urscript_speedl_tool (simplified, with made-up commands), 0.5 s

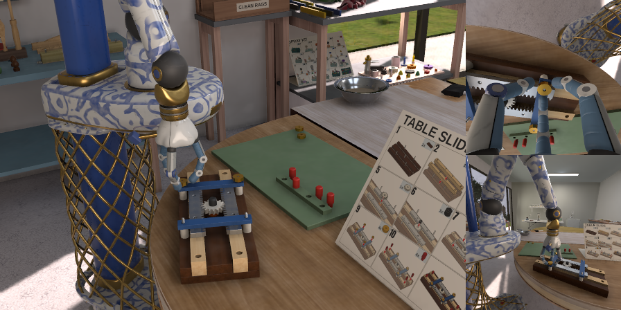R -141 578 1118, 1 100 0, 23 0 97, 34, tips 0 -25 146, 21 12 147, -22 12 147. Base. Camera 1426, -2 42 91, 100 4 0

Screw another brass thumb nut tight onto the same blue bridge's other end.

speedl(in_tool([0.002, 0.002, 0.005, 0.01, 0.00, -0.01]), a=5)
rq_move(212)
set_thumb([0.000, 0.009, 0.000])
set_index([-0.010, -0.007, 0.000])
set_middle([0.010, -0.005, 0.000])
set_base([0.000, 0.000, 0.000])
